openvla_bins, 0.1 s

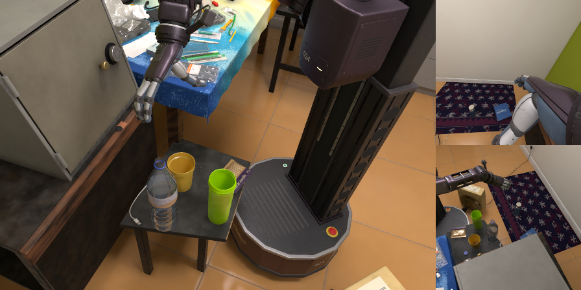R -76 -76 667, 34 83 44, -72 53 -45, 81, tips 12 -31 89, 18 110 90, 3 111 91, -11 111 88, -26 105 71. Camera 1041, 6 -68 -73

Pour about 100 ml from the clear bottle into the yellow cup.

126 141 133 108 139 124 255 128 128 128 128 128 128 128 128 128 128 128 128 128 128 128
